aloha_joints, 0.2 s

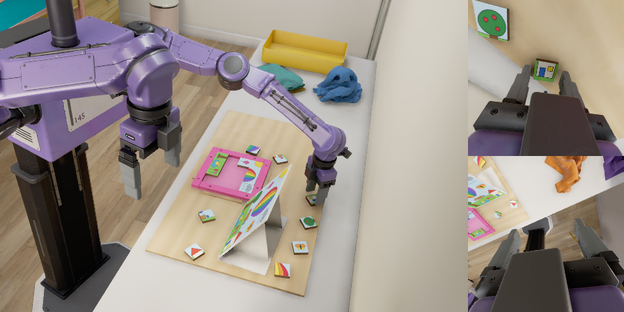R joints 140 36 59 74 -7 -128 77, 530 -246 1254, 0 0 -100, 0 -100 0, 94. L joints 86 21 54 30 -35 -81 -102, 664 335 838, 0 0 -100, -78 62 0, 51. Torso joints 776. Base. Camera 936 -708 1781, -37 69 -62, 85 52 7
[1.495, 0.371, 0.940, 0.516, -0.603, -1.422, -1.776, 0.54, 2.447, 0.623, 1.022, 1.297, -0.125, -2.238, 1.350, 1.00, 0.776, 0.000, 0.000, 0.000]

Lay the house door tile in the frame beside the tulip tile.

[1.472, 0.355, 0.943, 0.480, -0.599, -1.419, -1.792, 0.54, 2.447, 0.623, 1.022, 1.298, -0.125, -2.238, 1.350, 1.00, 0.776, 0.000, 0.000, 0.000]
